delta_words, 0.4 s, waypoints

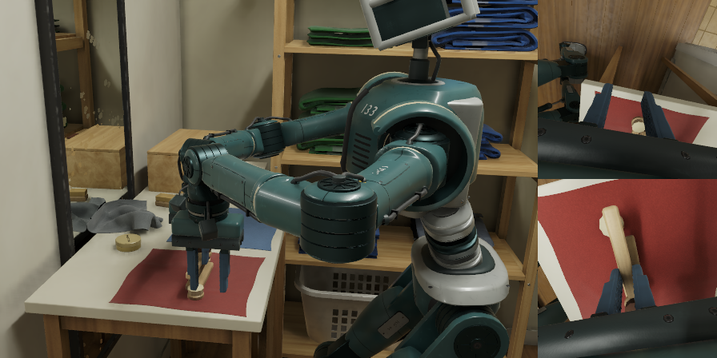R -130 486 1017, -2 100 -8, -99 -1 10, 15. L -91 450 842, 0 100 0, -99 0 12, 39. Base. Camera 542, 1 30 95, 100 -2 0

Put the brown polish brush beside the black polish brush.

R left 2 down 7 close 5 L tipaway 0
